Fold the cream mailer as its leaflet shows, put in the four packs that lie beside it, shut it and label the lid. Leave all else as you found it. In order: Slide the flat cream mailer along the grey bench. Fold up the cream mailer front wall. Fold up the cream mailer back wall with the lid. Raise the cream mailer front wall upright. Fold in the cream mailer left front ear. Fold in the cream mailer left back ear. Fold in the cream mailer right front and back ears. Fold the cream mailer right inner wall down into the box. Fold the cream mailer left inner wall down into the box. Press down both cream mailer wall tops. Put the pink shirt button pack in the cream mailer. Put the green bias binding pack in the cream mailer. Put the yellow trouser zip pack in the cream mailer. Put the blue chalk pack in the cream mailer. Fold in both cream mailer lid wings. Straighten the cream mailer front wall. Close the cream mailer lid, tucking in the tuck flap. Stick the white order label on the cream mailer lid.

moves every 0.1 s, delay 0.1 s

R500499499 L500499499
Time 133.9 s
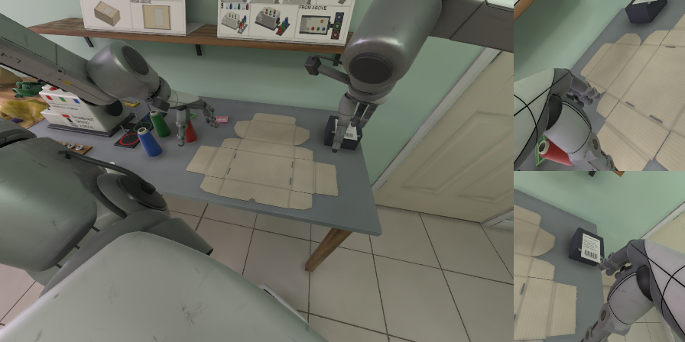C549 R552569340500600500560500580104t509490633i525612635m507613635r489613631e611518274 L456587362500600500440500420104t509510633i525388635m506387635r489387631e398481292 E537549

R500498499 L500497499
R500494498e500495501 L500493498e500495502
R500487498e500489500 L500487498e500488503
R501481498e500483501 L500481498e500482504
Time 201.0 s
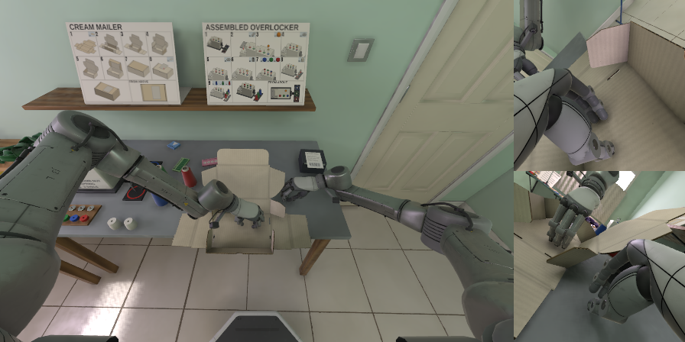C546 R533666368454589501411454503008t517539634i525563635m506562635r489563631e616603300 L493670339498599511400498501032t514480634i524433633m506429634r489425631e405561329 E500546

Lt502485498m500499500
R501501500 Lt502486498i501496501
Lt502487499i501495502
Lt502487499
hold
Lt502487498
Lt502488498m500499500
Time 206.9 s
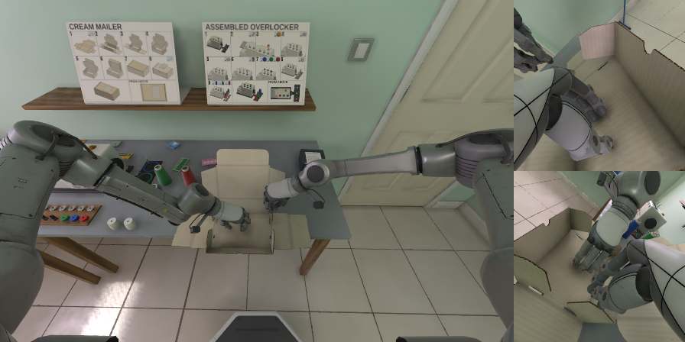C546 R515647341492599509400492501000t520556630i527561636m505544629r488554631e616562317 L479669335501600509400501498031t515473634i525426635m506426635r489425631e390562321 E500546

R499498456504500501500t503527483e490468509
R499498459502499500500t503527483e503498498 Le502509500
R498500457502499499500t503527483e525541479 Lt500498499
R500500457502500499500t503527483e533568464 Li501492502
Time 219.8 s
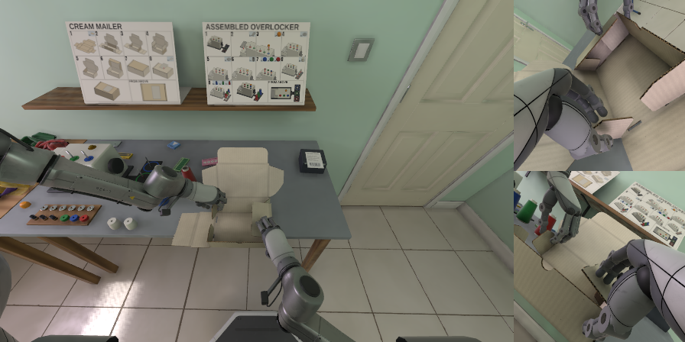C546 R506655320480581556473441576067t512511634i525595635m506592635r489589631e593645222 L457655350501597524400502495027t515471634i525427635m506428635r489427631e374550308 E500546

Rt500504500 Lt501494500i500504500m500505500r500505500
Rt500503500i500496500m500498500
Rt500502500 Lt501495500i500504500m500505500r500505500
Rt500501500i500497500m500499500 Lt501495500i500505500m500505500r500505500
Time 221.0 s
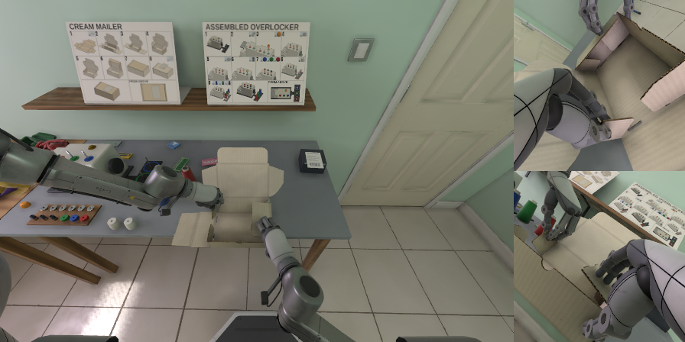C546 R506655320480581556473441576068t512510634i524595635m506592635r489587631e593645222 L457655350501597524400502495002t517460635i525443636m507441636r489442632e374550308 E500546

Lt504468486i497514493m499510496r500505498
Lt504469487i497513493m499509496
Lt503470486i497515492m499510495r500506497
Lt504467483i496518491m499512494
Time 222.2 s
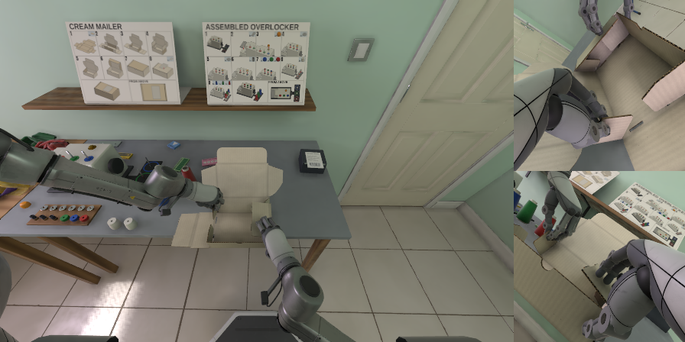C546 R506655320480581556473441576068t512510634i524595635m506592635r489587631e593645222 L457655350501597524400502496000t518455634i524443635m507442635r488445630e374550308 E500546

Lt504464480
Lt504464480
L501500495t504464480
L501502489500501500500t504464480
L501504485t503464480r501503499
L501507484t503464480m498513493
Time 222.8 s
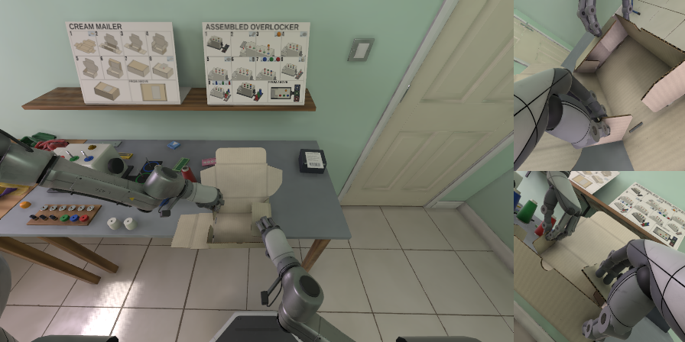C546 R506655320480581556473441576068t512510634i524594635m506592635r489587631e593645222 L458655347501597524400502497000t518455634i524443635m507443635r488446629e373551307 E500546

L501510485t503463480r501500500
L500513485t503463480i496523488r500499501
L499512489t503463480r500499501
Lt503464480r500502499
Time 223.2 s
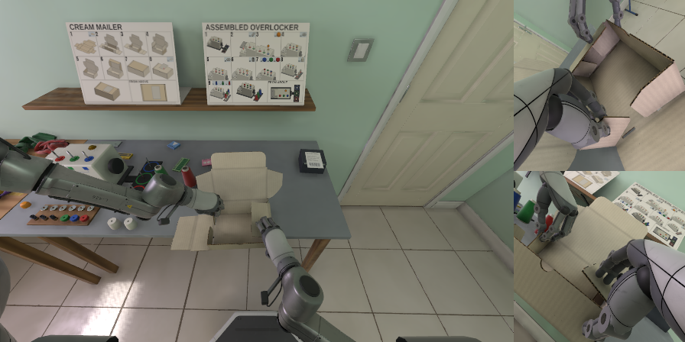C546 R506656320480581556473441576068t512509634i525595635m506592635r489587631e592645222 L458658342501597525400502497000t518455634i525442635m503444634r489444630e371554306 E500546

L499505498t503464480r500503499
Lt502464480
Lt502464480
Lt502464480m502512494
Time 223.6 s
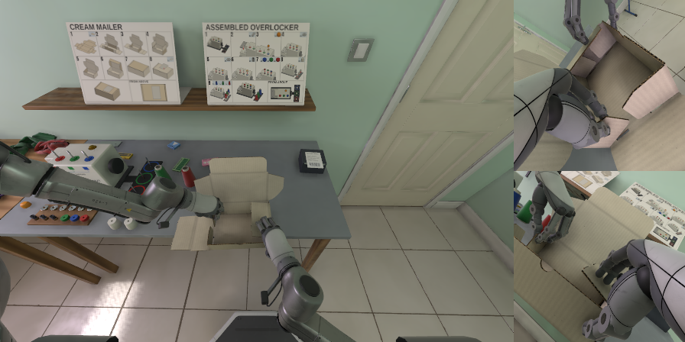C546 R506656321480581556473441576068t512509634i525594635m506592635r489587631e593645222 L458658342501597525400502497000t518455634i525442635m503444634r488444630e371554306 E500546

Lt502464480
R499500500500501500500t500505500i500496501m500498500 L499505499502500501500t502464480
R498501501500504500500t500508500i500495501 L498506498508500501500t501464480
R499501502499503499500t500508500 L498506498512500501500t501464480
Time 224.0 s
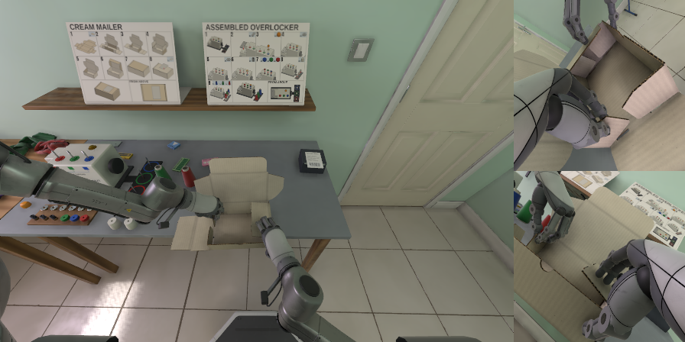C546 R506656321481581556474441576066t512510634i525593635m506591635r489587631e590645221 L458658342500596529400501497000t518455634i525442635m505444634r488444630e369556304 E500546

R499501502497499499500t500507500i500495500m500498500r500499500 L497506498513500500500t501464480m501511494e490523485
R500502502495495498500t500505500i500494500m500497500r500498500 L499505499510500500500t501464480r501504498e493517489
R500502502491493497500t499504499i500493499m500496499r500497500 Lt501464480m500512494e498511495
R500502502492495497500t499504499m501495499r500497500 Lt501464480m498511495r500505498
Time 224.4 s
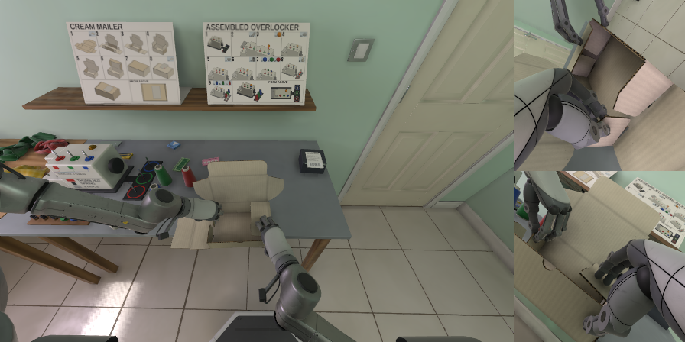C546 R506656321481583553472444578059t513515634i525590636m506590635r489587631e592645225 L457659342500590543400501497000t518455633i525442635m507443634r489444631e367562300 E500546

R500501500496497498500t499505500i500496500m501494500r500496500 Lt501464480i495524487
Rt500505499m500496500 Lt501464480
Rt500505500m500496500r500499500 Lt500464480m500512494
Rt500504500r500499500 Lt500465481
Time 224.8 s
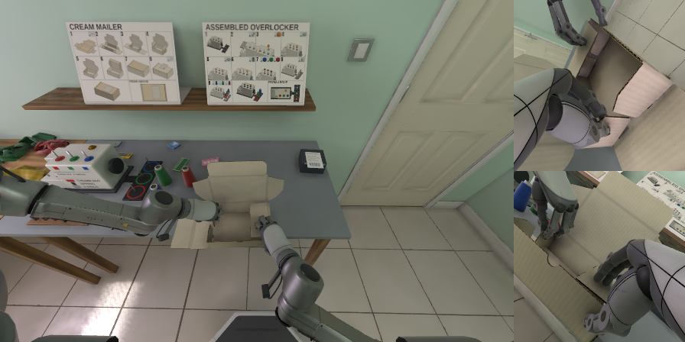C546 R506657321481587546467450580052t513518634i525584635m507588635r489583632e595645231 L457659342500590544400501498000t518455633i524442635m505443634r488444631e366563299 E500546

Rt500503500 Lt500465481
Rt500501500i500501500m500497500 Lt500465480
Rt499500500 Lt500465480
R500501500499501500500t499499500i500502500 Lt500465480
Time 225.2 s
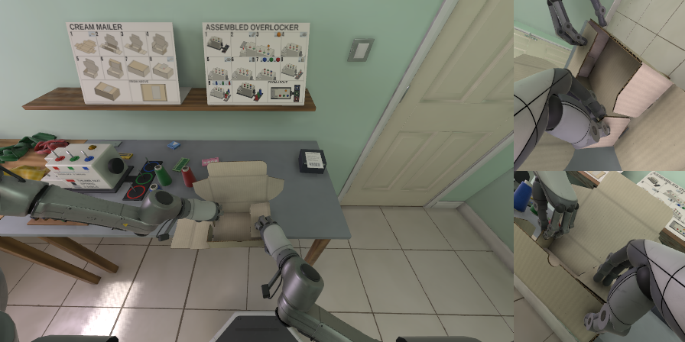C546 R506657321481587546466450580051t513519634i525584636m506588635r489583632e595645231 L457660342500590544400501498000t518455633i524442635m506443634r488444631e366563299 E500546

R498502502494503498500i500501500 Lt499465481
R496503503488506496500i500499500m501500500 Lt499465481m499511494
R496504504485505495500t500503500i500498500m500500499 Lt499465481
R498506504484501495500t501509499i500495500m500499500e487504530 L499502500t499465481
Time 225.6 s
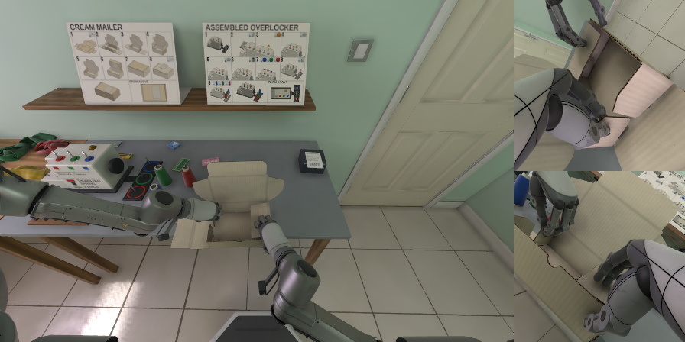C546 R505657322487592538469460586052t513518634i525585636m507586635r489584631e588647236 L457660342500590544400501498000t518455633i524442635m505443634r488444631e366563299 E500546

R500508504484499495500t501510499i500495500m500497500r500499500 Lt499465481m501512494
R501508504484500495500t501511498i500495499m500497500r499499500 Lt499465481
R501504502488500496500t501510498i500494499m500496499 Lt498465481
Rt500510498i500495499m500496499r499499500 Lt498465481m499510495
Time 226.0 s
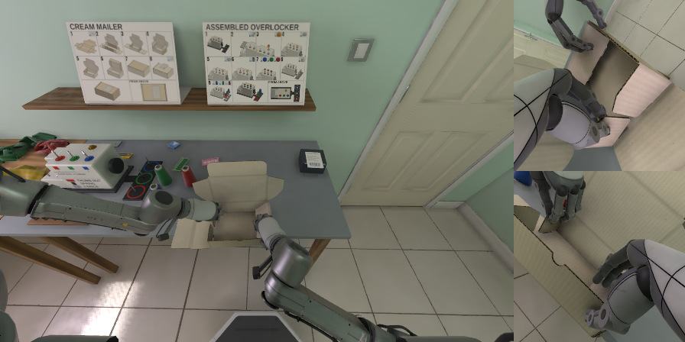C546 R505659322493598521467478592041t514525633i525580635m507584635r490586631e585647245 L457659342500590544400501498000t518455633i524442635m507443634r488444631e366563299 E500546

Rt500506499i500498500m500497500 Lt498465481
Rt500502500r499499500 Lt498465481
Rt499499501i500502501r499500501 Lt498465481
L503501500t498465481
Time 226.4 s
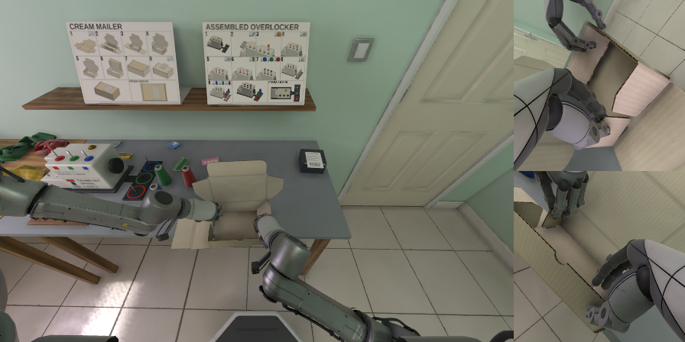C546 R505659322495599516466483593034t515528633i525576635m507580635r489588631e584647247 L457659342500590544400501498000t518455633i524442635m508443634r488444631e366563299 E500546

L506500499t499470485i497520489m498509496
Rt499494500i500503500m500501500 L506500499t498487495i499509496m499504498r500502499
R502501500m500500501r499491500 Lt500501500i500501500m501500500r500499500
Rt499493500i500504500m500502501r499492500 Li499500500m501499500
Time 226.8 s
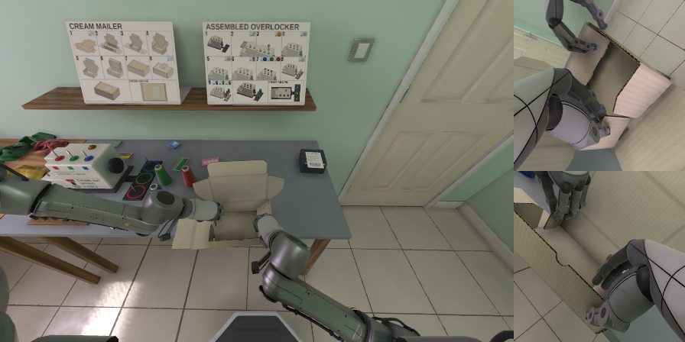C546 R505659322495599516466483593039t514525634i525579635m507580635r489588631e584647247 L459659342500590544400501497000t518456633i524441635m507443634r488445631e368562300 E500546

Rt499496500r499492499 Li499500500r500498500
Rr500494499 Lt500500499i500499500m500499500r500498500
Lt500501500i500498500m500498500r500497500
Lt499505500i501494500m500493500r500494500
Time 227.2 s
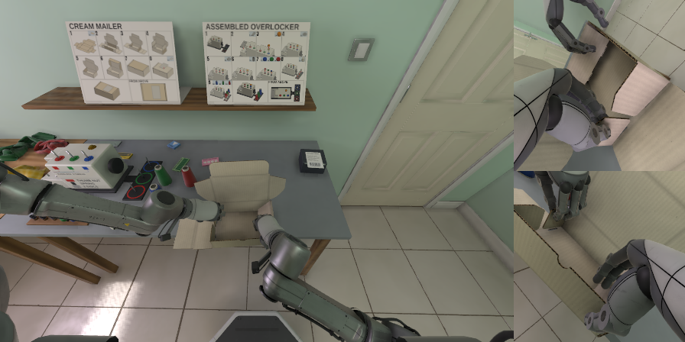C546 R505660322495599516466483593046t514520634i525582635m507582636r489582631e584647247 L459660341500590543400501497001t517458633i524440635m508441635r488442631e368562300 E500546

L502499499t499506501m499492500r500494500
Rr499499500 Lm499495500r500494500
Rr499500500
Lm499501501
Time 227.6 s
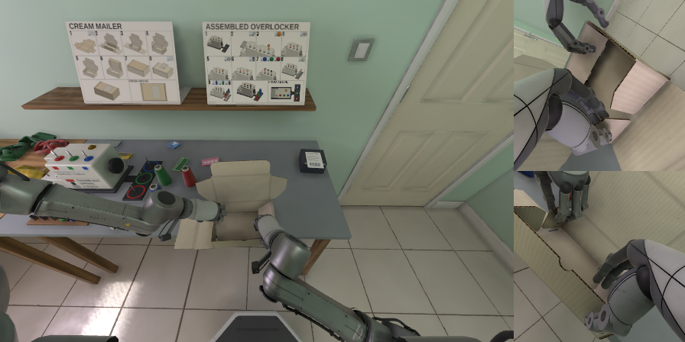C546 R505660322495599516466483593046t514520634i525582635m507582636r488580631e584647246 L459660341500590543400501497014t516464634i525434635m507434635r488434631e368563300 E500546

Rr500501501 L501498499t500501500i500499500m499500501r500499500
Rr500502501 L502482498t499505500i500496500m499496500r500496500
L504463497t499508500i500492500m500492500r500492500
Rr500502500 L510463497491498500500t499508500i500492500m500492500r500492500
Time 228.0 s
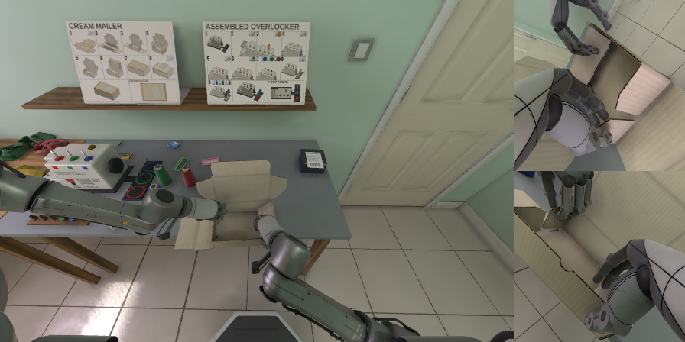C546 R505660322495599516466483593046t514520634i525582635m507582636r489581631e584647246 L460652341500590544400501497022t515468634i525431635m506430635r488430631e368556300 E500546

L518477497478496499500
Rr500501500 L524491498471495499500
L526500498470495499500
L527514496482497500500
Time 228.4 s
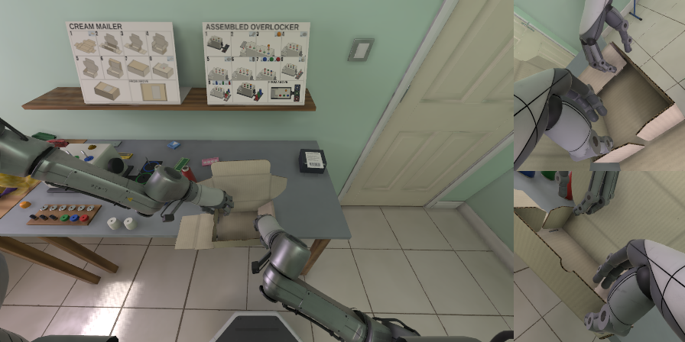C546 R505660322495599516466483593046t514520634i525582635m507582636r489583631e584647246 L467647339500599515400501492031t515473634i525425635m506425635r488425631e376543310 E500546

L528528495497498500500
L523540494505499500500
L517544496506500500500
L510540497
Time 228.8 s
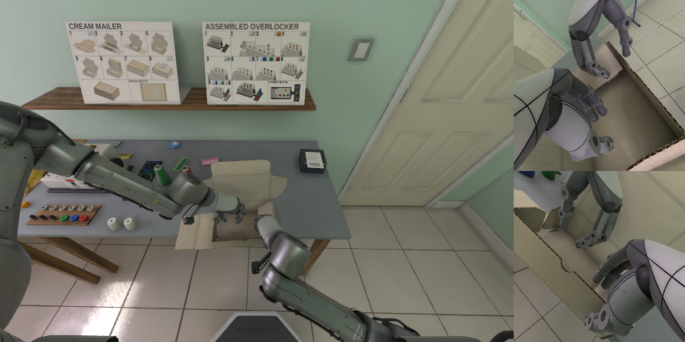C546 R505660322495599516466483593046t514520634i525582635m507582636r489584631e584647246 L477662337500600508401501490032t515473634i525425635m506425635r488425631e387556319 E500546

L505533498
L501520499
L498510499
Rr500498500 Lt500499500
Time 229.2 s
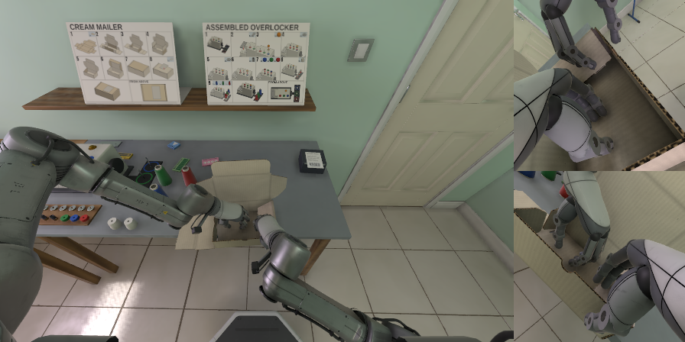C546 R505660322495599516466483593046t514520634i525582635m507582636r489585632e584648247 L479669338500600510401501490032t515474634i524426635m506425635r488425631e388564320 E500546

Li501499501
hold
Rr499498500 Lt500498500i501498501
Rt500499500i500501500m500501500
R506500500501495501500t500498500i500503500m500502500r499500500
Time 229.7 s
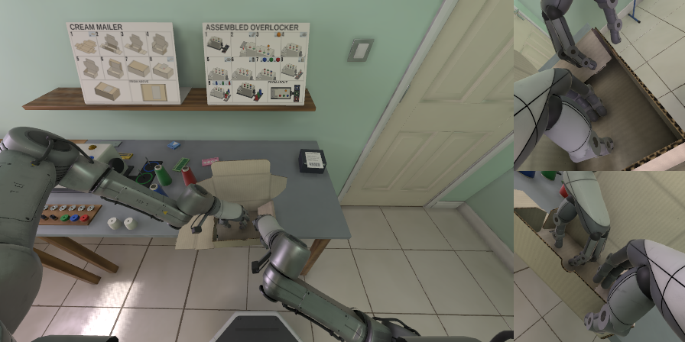C546 R505660323495599516466483593046t514520634i525582635m507582636r489584632e584648247 L479669338500600510401501490032t514474634i524427635m506425635r488425631e388564319 E500546

R513500501503489502500t500499500i500501500m500501500r500499500
R518499501502485501500t499496500i500504500m500504500r500503500 Lt500498500i501498501
R518499500500483500500t500499500i500501500m500501500r500501500
R515499500499483500500t499496500i500504500m500504500r499504500
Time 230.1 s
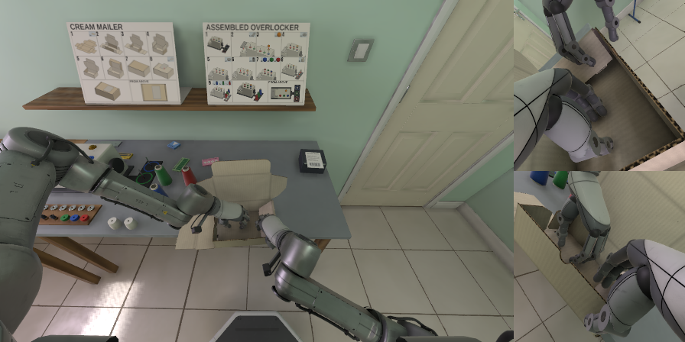C546 R509659323491598517451480585052t513517634i525585635m507585636r489586631e599642250 L479669338500600510401501489032t515474634i525426635m506425635r488425631e388564319 E500546

R512500500499485500500t499496500i500504500m500504500r498504500 Lt500497501i501497502
R510500499499485500500e533477519
R509500499498485500500t500499500i500499500m500500499r498500500
R508501501498485499500t500498500i500502500m500502500r499501500
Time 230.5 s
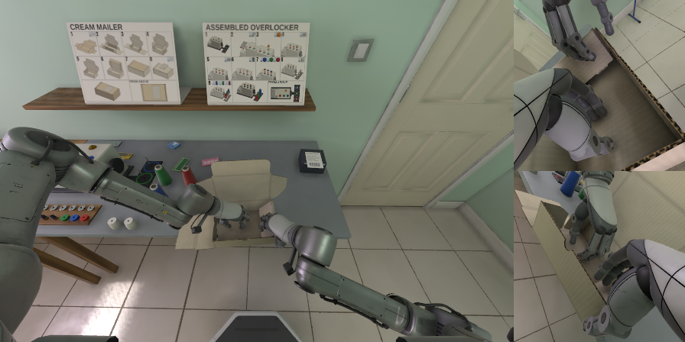C546 R513659322488598515435481574059t513513634i525589635m507589636r489592631e609636255 L479669338500600510401501489031t515474635i525427636m506425635r488425631e388564319 E500546

R507501503498485499500t500497500i500503500m500503500r499501500 Li501496501
R506501503498485499500r499500500 Lt501497499
R506501504498485499500t500502500i500499500m500498500r499500500 Li502495501
R505502507498484499500t500505500m500498500r500499500
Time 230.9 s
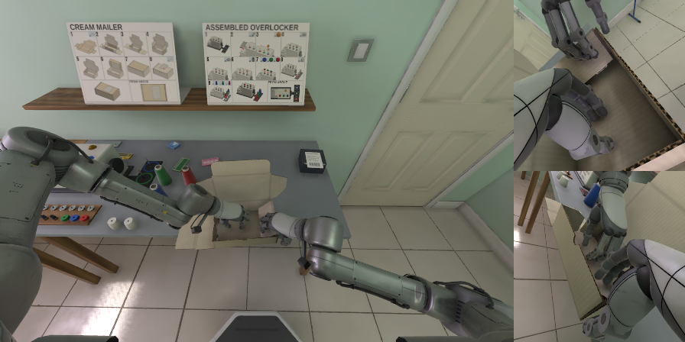C546 R515660322487599510418484556064t512511634i525591635m507591635r488594631e622623267 L479669338500600510401501489032t514474635i525427636m506425635r488425631e388564319 E500546

R503502510499482499500t501509500i500495500m500497500r501499500 Li502494501
R502501511499481499500t500507500r501499500
R502501512499481499500t500504500r501499500
R501501514499481499500t499502500r500499500 Li501494501
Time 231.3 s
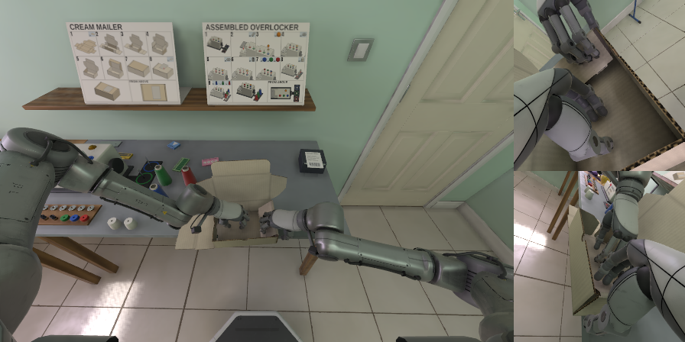C546 R516660326487599506407485533053t513519634i525587635m507589635r489594631e626609281 L479669338501600510401502489031t515474634i525426635m506425635r488425631e387564319 E500546

R499501516499482498500t499501500r500499500
R498501517499484497500t499501500r500499500 Lt501497499
R497501517499484497500t499500500r500499500 Li501494501
R498500512499489498500t500505499i500496499m499494499r500499500
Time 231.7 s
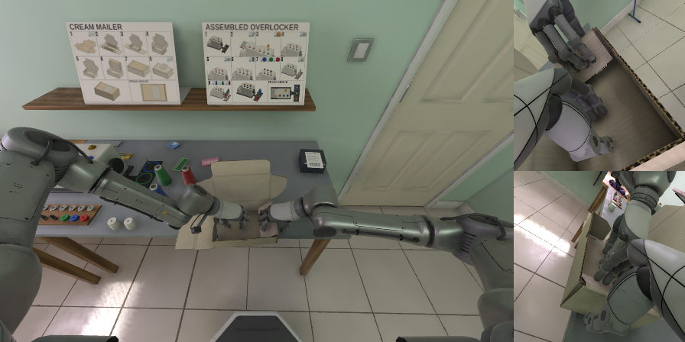C546 R516661331488599502401488511052t514520634i525586635m507589635r489593631e625598294 L479669337500600510401501489031t515473634i525426635m506425635r488425631e387564319 E500546

R499499506t500505499r500499500
Rt500504500i500495500r500499500 Li500497501m500501500
Rt500503500i500496500m500496500r500499500 Lt500494499i500502500m500502499
Rt499497501i500501501m500501501r500499500 Lt501489498i499505499m500503499
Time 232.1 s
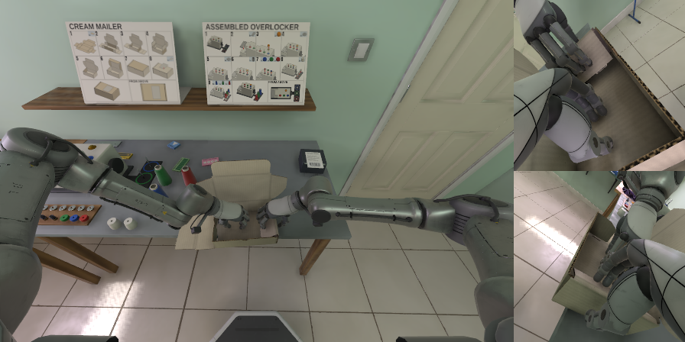C546 R516661334490599500401490501045t514524633i525584635m506586635r489592631e623593300 L479669337501600510401502490032t515473634i525426635m506425635r488425631e387564319 E500546

R500503507500496498500t500500501i500501500m500501500r500496500 Lt501487498i499506499m500503499
R498508515500491495500t500502500r500495500 Lt501487497
R499513515500492493500r500495500 Lt500492499
R502516509500496492500t501504500i499500500r500495500 Lt499500500i500502500m500499500
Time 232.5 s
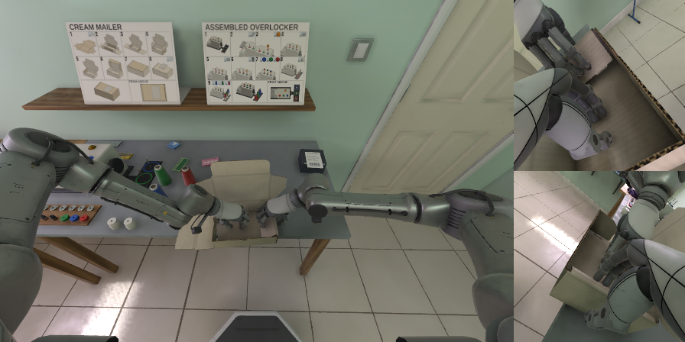C546 R515663337493600500400493495046t514524634i525586635m506587635r489588631e619591305 L479669337501600510401502490019t516464632i524428634m506429634r488425631e387565319 E500546

R504512503501499494500r500495500 Lt498511503i501496502m500496501
R502506501t500502500r500495500 Lt497514503i501495503
Rt501503500r500501500 Lt497516503i501495503
Lt497516502i501494502
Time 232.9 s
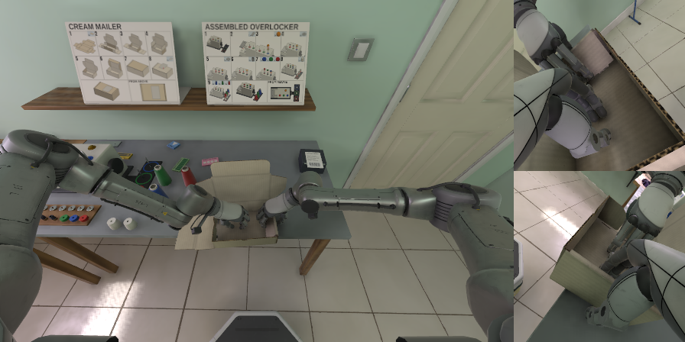C546 R516667339500600500400500492042t515528634i524586635m506587635r489583631e616591307 L479669337501600510401502490022t516466633i524429634m506425635r488425631e387565318 E500546

Rt500503500 Lt498514502i502493502
Rt500503500 Lt498513502
Lt498512502i502492502
Rt500502500 Lt498512502
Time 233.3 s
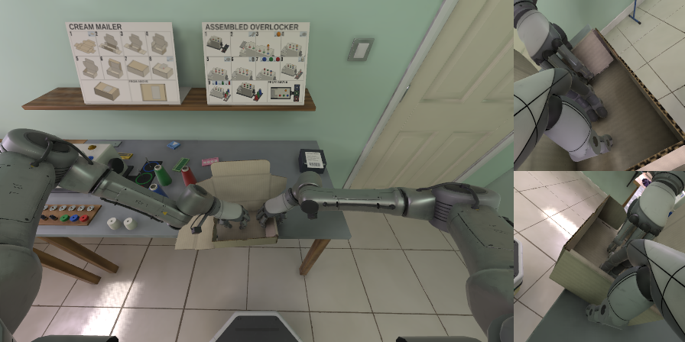C546 R516667339500600500400500492039t515531634i524586635m506587635r489585631e616591307 L479669337501600510401502490028t515471633i525428635m506425635r488425631e387565318 E500546

Rt500502500 Li502491502
Rt500502500 Lt498512502
Rt500502500 Lt498513502i501490502
Rt500502500
Rt500502500 Lt498514501i501489502
Rt500502500
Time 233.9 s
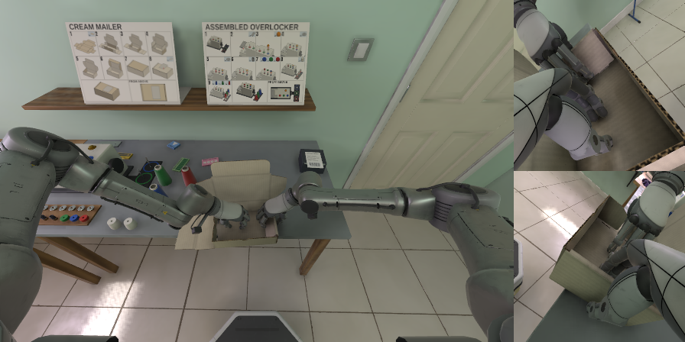C546 R516667339500600500400500492035t516535634i524586635m506587635r489585631e616591307 L479669337500600510401501490029t515471634i525428635m506425635r488425631e388564319 E500546

Rt500502500 Li502488502
Rt500502500 Lt498513501
Rt500502500 Lt498511501i502488502
Rt500502500 Li502487502
Rt500500499i500498500
Rt500507498i500495500m500497500r500499500 Lt498510501i502486502
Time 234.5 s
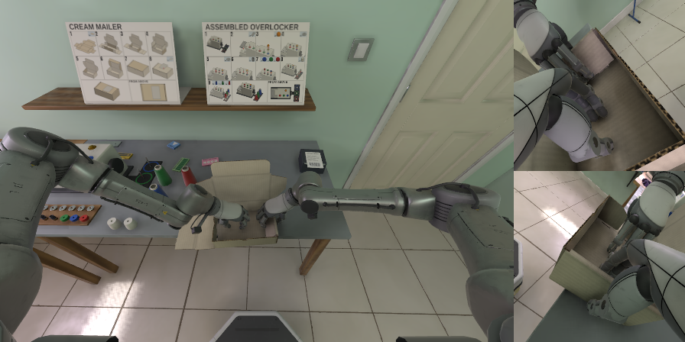C546 R516667339500600500400500492032t516538634i524586635m506587635r489585631e616591307 L479669337500600510401501490032t514475634i525427635m506425635r488425631e387564319 E500546

Rt501510496i500492499
Rt500509497i500494499 Lt498509501i502486502
Rt500511496i500493499m500497499r500498500 Li502485502
Rt501519493i499489499m500495499r500497500
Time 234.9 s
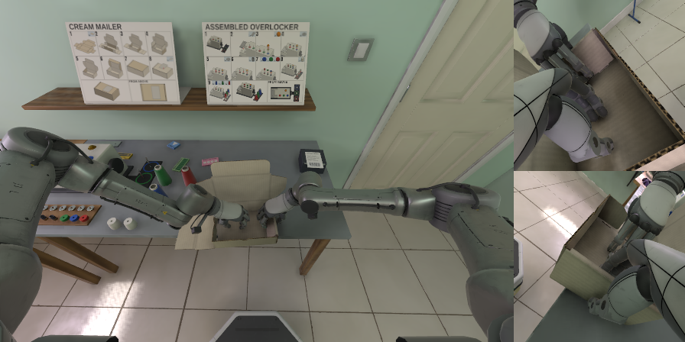C546 R517668339500600500400500492026t517541633i525583635m506584635r489584631e616591307 L479669337500600510401501490032t514475634i525427635m506425635r488425631e387564319 E500546

Rt502525489i499486498m500493499r500496500 Lt498508502
R499497499t502524489m500495499r500496500 Li502484502
R499495499t502525489i499485497m500494499r500496499
R499493499t502525489r500496499 Lt499508501
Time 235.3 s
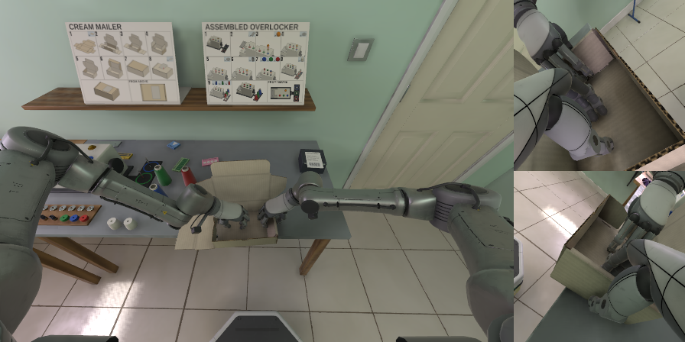C546 R517668339500600500400501492022t517543633i525581635m506581635r489581631e616591307 L479669337500600510401501490033t514474635i525424636m506425635r488425631e387564319 E500546

R500492500t502525489m500494499
R499493500500500500500t502525489i499485497m500494499 Lt499508500
Rt502525489m500494499r500497500 Lt499507500
Rt502524488i499486496m500494498 Li501487501
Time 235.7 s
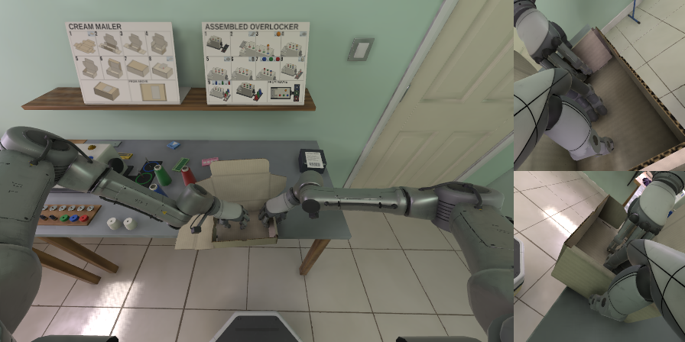C546 R517667339501600500400501492015t518546633i525576635m506577634r489577630e617590307 L479669337501600509401502490034t514475635i525425635m506425635r488425631e387564318 E500546

Rt502526488i499486496r500497500 Lt499506500
Rt502526488m500495499r500497500 Lt499505500
Rt501526488
Rt501526487r500497500 Li501488502
